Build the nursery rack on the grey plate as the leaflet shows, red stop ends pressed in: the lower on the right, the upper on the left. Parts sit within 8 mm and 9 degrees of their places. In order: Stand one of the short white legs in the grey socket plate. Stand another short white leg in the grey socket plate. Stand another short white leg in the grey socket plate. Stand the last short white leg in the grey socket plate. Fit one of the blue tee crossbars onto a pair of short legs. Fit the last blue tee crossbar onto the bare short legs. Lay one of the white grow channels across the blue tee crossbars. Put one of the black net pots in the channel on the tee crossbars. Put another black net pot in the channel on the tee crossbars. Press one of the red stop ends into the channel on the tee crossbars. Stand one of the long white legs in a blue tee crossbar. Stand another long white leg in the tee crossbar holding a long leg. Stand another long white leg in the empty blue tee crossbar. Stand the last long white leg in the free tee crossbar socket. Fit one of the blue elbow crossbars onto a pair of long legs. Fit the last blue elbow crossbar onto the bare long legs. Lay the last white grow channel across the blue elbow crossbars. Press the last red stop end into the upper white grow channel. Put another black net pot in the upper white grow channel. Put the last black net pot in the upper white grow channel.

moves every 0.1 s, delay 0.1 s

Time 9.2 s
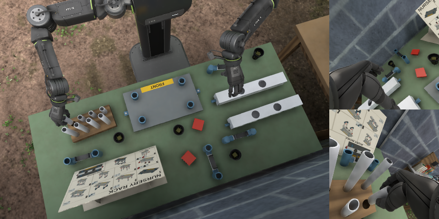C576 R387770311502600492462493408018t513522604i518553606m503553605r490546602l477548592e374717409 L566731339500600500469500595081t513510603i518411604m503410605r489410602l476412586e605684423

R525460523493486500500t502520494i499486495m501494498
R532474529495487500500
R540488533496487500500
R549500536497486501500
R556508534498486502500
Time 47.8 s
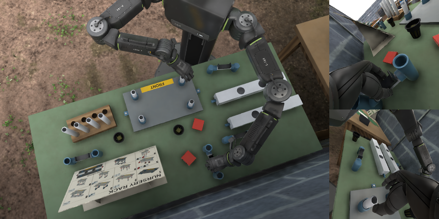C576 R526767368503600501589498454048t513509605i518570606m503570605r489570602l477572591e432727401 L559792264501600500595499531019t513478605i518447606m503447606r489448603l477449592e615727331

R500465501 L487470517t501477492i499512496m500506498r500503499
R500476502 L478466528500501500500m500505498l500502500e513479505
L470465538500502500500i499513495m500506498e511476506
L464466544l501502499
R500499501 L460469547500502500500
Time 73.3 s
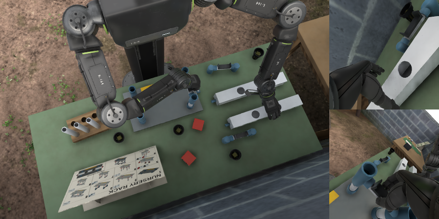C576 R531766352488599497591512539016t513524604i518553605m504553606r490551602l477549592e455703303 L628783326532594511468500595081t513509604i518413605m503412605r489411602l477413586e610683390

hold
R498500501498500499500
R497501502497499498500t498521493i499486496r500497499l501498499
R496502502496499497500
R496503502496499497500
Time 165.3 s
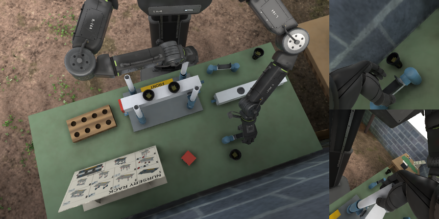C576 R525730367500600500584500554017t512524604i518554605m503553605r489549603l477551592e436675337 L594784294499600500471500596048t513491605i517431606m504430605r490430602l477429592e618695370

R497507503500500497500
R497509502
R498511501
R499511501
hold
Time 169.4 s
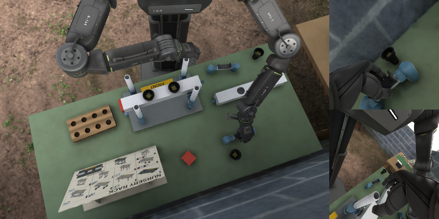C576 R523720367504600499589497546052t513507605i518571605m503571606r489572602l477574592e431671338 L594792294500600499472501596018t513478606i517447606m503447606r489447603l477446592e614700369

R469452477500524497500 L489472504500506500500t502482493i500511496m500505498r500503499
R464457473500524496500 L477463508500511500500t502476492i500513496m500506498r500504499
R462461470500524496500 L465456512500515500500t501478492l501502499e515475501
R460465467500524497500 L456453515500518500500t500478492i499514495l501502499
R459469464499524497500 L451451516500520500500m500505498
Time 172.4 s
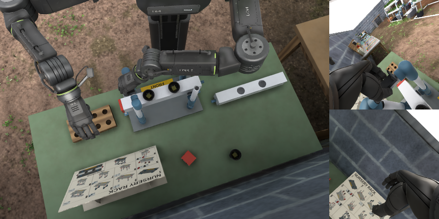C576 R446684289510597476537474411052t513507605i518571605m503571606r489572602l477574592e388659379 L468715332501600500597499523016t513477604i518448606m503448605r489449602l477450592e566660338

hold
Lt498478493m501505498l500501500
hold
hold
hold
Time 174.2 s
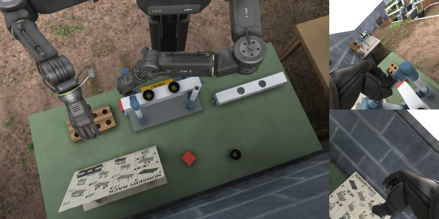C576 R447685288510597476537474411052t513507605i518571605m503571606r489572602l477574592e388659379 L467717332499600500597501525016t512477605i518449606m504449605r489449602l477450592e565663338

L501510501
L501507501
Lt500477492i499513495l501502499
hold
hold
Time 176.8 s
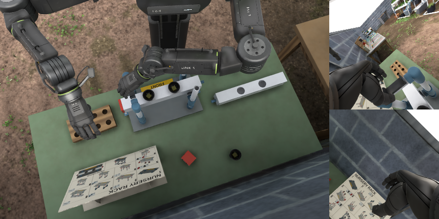C576 R446685289510597476537474411052t513507605i518571605m503571606r489572602l477574592e388659379 L471714330498600497593503536045t513490604i518432605m504433605r490434603l475431592e568661338

L548502473495482502500
L553512470495481502500
L557517468495480502500e545514511
Re500500499 L558520468495480503500e544515514
L559521468496480503500
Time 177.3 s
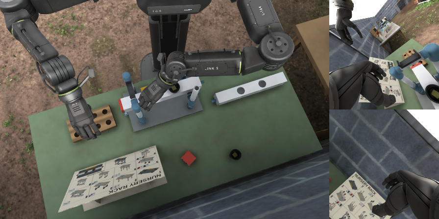C576 R447685288510597476537474411052t513507605i518571605m503571606r489572602l477574592e388659379 L491716318496599489581510558048t513491604i518431605m504431605r490430603l477429591e584663341

L560520471496481503500
L563518474496481502500
L566515479497482502500
L568511485497482503500e545508530
L570507491498483503500
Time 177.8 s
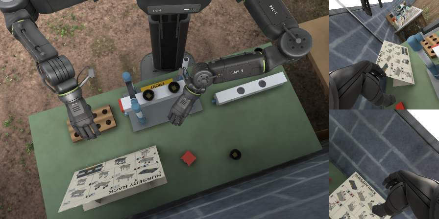C576 R447685288510597476537474411052t513507605i518571605m503571606r489572602l477574592e388659379 L517724306496598483561516577048t513492604i518431605m504431605r490430603l477429591e603670349

L570504497498484503500
L571501502499484502500
L571499505499485502500
L571497508500485502500e538494548
L570498510501486503500
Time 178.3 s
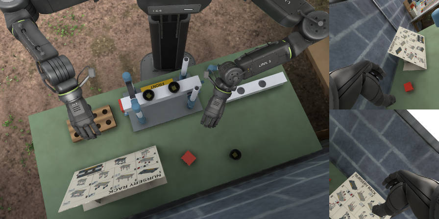C576 R447685289510597476537474411052t513507605i518571605m503571606r489572602l477574592e388660379 L546725304496598479541521589048t513492604i518431605m504431605r490430603l477429591e622671366

L568500513501487502500
L565504517501488502500
L561510521502489502500
L556515527502489502500
L551521532503490501500
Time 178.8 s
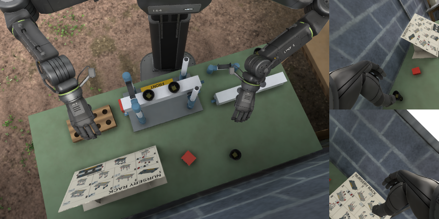C576 R447685289510597476537474411052t513507605i518571605m503571606r489572602l477574592e388659379 L574727310496598480524520595048t513492604i518431605m504431605r490430603l477429591e635669388

L547527538503490501500
L543532542504490501500
L540535545504490501500
L538536547504491501500
L536537547505492500500
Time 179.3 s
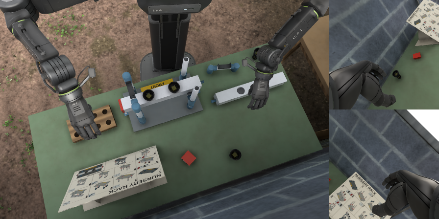C576 R447684289510597476537474411052t513507605i518571605m503571606r489572602l477574592e388659379 L593739326496599484509516598048t513492604i518431605m504431605r490430603l477429591e640669408

L535538548505492500500
L535539547506492500500
L534541545506493500500e498498520
L532544542507494499500
L527547535507495499500
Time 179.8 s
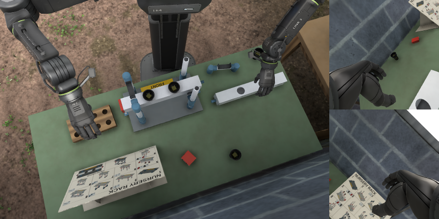C576 R447685289510597476537474411052t513507605i518571605m503571606r489572602l477574592e388659378 L608755345497600491498509600048t513492604i518431605m504431605r490430603l477429591e640666421

L521547528506495498500
L514542519505496498500
L508534511504497498500
L503521506
L500510503
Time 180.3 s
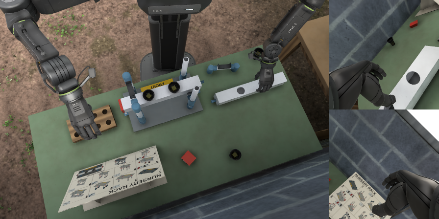C576 R447684288510597476537474411052t513507605i518571605m503571606r489572602l477574592e388660378 L615773355500600499492501600048t513492604i518431605m504431605r490430603l477429591e640670417

hold
hold
hold
L500500500
hold
B497497500
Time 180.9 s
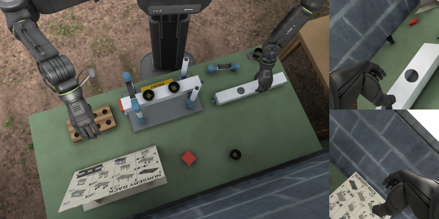C576 R447684289510597476537474411052t513507605i518571605m503571606r489572602l477574592e388660378 L615775355500600499492501600048t513492604i518431605m504431605r490430603l477429591e640671415

B490490500
B480479500
L496497504500500500500 B471469500
B464461500
B460457500
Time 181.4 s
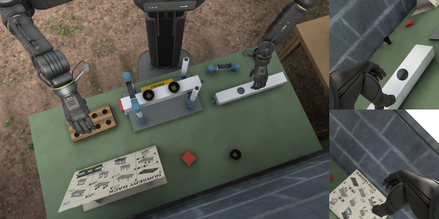C576 R440685295510597476538474411052t513507605i518571605m503571606r489572602l477574592e379660386 L608775362500600500492500600048t513492604i518431605m504431605r490430603l477429591e632671423

B459457500
R502500499 B462460500
B468465500
B475473500
B484484500
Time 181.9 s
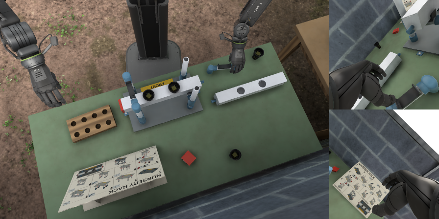C576 R415684316511596476537474411052t513507605i518571605m503571606r489572602l477574592e357660405 L584774382500600500492500600048t513492604i518431605m504431605r490430603l477429591e609671441

hold
hold
hold
hold
L498498502
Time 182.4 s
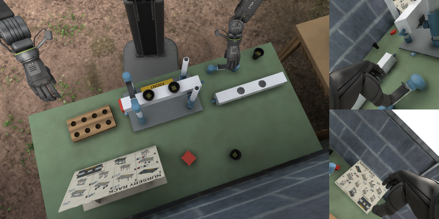C576 R413684318510597476537474411052t513507605i518571605m503571606r489572602l477574592e353660408 L581775385500600500492500600048t513492604i518431605m504431605r490430603l477429591e605671445

hold
hold
hold
hold
hold
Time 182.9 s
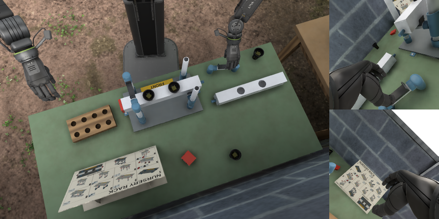C576 R412684319510597476537474411052t513507605i518571605m503571606r489572602l477574592e353660409 L580775386500600500492500600048t513492604i518431605m504431605r490430603l477429591e605671445

hold
hold
L499505502
L499512503
L499520504
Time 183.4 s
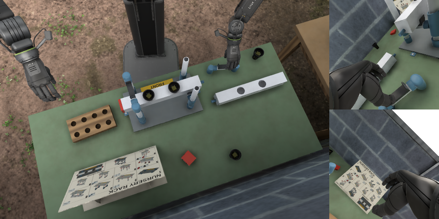C576 R412684319510597476537474411052t513507605i518571605m503571606r489572602l477574592e353660409 L580775385500600500492500600048t513492604i518431605m504431605r490430603l477429591e605671445

L500525505
L499524505
L499521505
L500518503
L500517502
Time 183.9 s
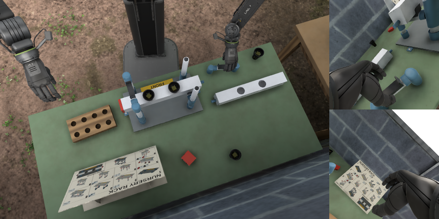C576 R412684319510597476537474411052t513507605i518571605m503571606r489572602l477574592e353660409 L580784387500600500492500600048t513492604i518431605m504431605r490430603l477429591e604676439

L500518501
L500517501
L500512501
L499506501
hold
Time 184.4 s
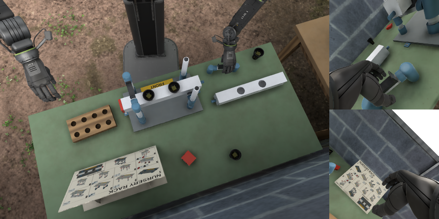C576 R412684319510597476537474411052t513507605i518571605m503571606r489572602l477574592e353660409 L580792387500600500492500600048t513492604i518431605m504431605r490430603l477429591e603681434

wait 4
L499500500
hold
hold
hold
Lt500496500i500503500m500503500r500503500l500504500
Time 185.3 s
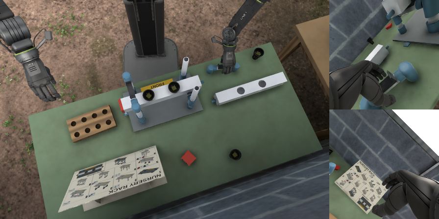C576 R412684319510597476537474411052t513507605i518571605m503571606r489572602l477574592e353660409 L580792387500600500492500600048t513492604i518431605m504431605r490430603l477429591e602682434

L499501501t500491500i500509500m500508500r500508500l500510500
Lt500487500i500512500m500512500r500512500l500514500
Lt500489500i500512500m500512500r500512499l500513500
Lt500490500i500511500m500512500r500513499l500511500
L500498501t500491500i500510500m500505500r500506500l500505500
L499489500t500494500i500505500m500505500r500505500l500504500
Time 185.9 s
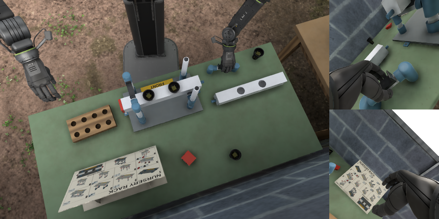C576 R412684319510597476537474411052t513507605i518571605m503571606r489572602l477574592e353660409 L580793387500600500492500600021t513478604i518445605m504445605r490445602l477445591e602682433

L498479498t500496499i500501499m500501499r500501500l500503500
L493465490500502500500t501488496i499505498m500503499r500502499
L487456482500503500500t501479492i499510496m500505497r500503499
L481450473500506500500t501478492
L476448467500508500500t500478492i500514495m500508497l501502500
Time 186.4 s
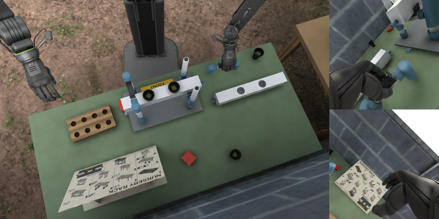C576 R412684319510597476537474411052t513507605i518571605m503571606r489572602l477574592e353660409 L578783384500600500493500600017t514476604i517447605m504447605r489448602l476449592e604676438

L473446466500512500500t500479493
L471444468500514500500
L471442475500517500500t500479492
L471441481499519500500
L471441489499522501500
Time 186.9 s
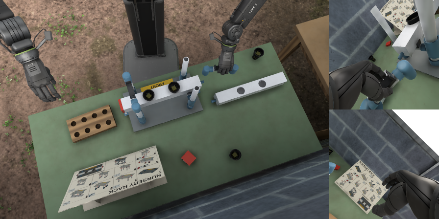C576 R412684319510597476537474411052t513507605i518571605m503571606r489572602l477574592e353660409 L567761371501600500509500600016t514476604i518447605m503448605r489449602l477450592e605671442

L471442496500524501500
L473445501500525501500
L474448505500525500500
L476452505500524500500
L476456504500524500500t498479492i499513496m500506498l500501500
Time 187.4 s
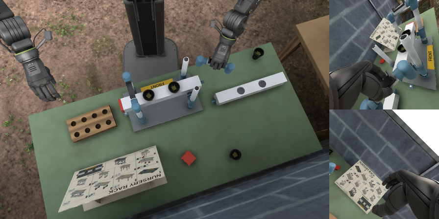C576 R412684319510597476537474411052t513507605i518571605m503571606r489572602l477574592e353660409 L556737368500600500541500591016t514476604i518447605m503448605r489449602l477450592e605667447

L476460500500524501500
L475463496500525501500
L474468491501525500500
L474472487500525500500
L474479483500524500500
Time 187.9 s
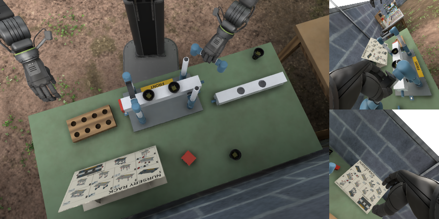C576 R412684319510597476537474411052t513507605i518571605m503571606r489572602l477574592e353660409 L545720367500600500570500572016t514476604i517447606m503448606r489449602l476450592e605666443

L474483479500524500500
Re501500499 L475488477500524500500e491497451
L476491476500524500500
L478494478500522501500
L481498481500520501500
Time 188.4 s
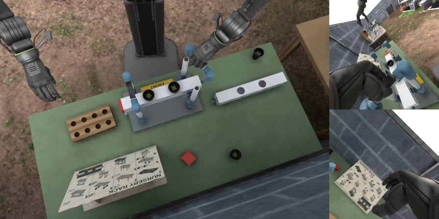C576 R412684319510597476537474411052t513507605i518571605m503571606r489572602l477574592e353660409 L535713358500600500590500543016t514476604i517447606m503448606r489449602l476450592e602665424

L486503486499515500500t498479492r501503499l500502499
L491507491499511500500
L496507497
L499504500
hold
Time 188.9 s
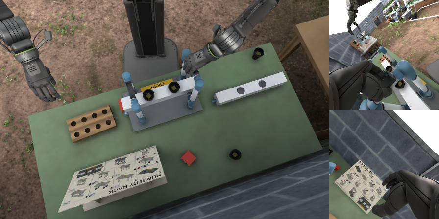C576 R412684319510597476537474411052t513507605i518571605m503571606r489572602l477574592e353660409 L529715352500600500597500522016t513476604i517447606m503448605r490449602l476451591e598666413

hold
hold
L501500502500502501500t497479492r500502499l501501500
L501501502500503501500
L502502503500504502500
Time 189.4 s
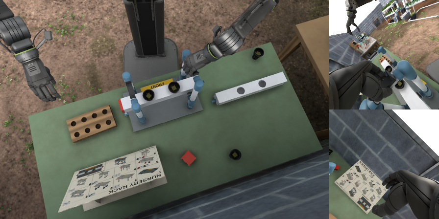C576 R412684319510597476537474411052t513507605i518571605m503571606r489572602l477574592e353660409 L529715352499600500598501521016t513476604i517447606m503448605r490449602l476451592e598666413

L501504503500504502500
L501507503
L501509502
L500511502
L500512501
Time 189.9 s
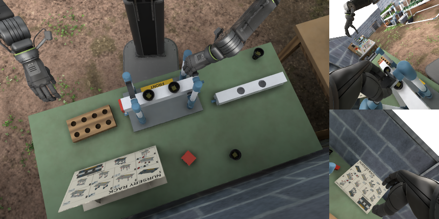C576 R412684319510597476537474411052t513507605i518571605m503571606r489572602l477574592e353660409 L529718353497600500599503517016t513476604i517447605m503448605r490449602l476450592e598668413

hold
L500504501
hold
hold
hold
L500504501
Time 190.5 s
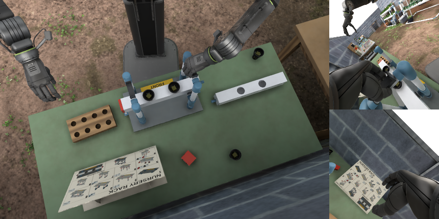C576 R412684319510597476537474411052t513507605i518571605m503571606r489572602l477574592e353660409 L529721353497600500599503517016t513476604i517447605m503448605r490449602l476450592e598669413

L500510501
L500514501500499500500
L500514501
L500510501
hold
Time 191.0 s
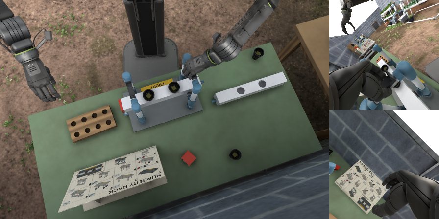C576 R412684319510597476537474411052t513507605i518571605m503571606r489572602l477574592e353660409 L529726353497600500598503518016t513476604i517447605m503448605r490449602l476450592e598670413

hold
hold
Lt498489497i500507498m501503499r500501500
L500499501t501500500i500501500m500501500r500501500l500499500
L500498501t500501500i500499500m500499500r500499500
L500496501t500501500i500498500m500498500r500498500l500498500
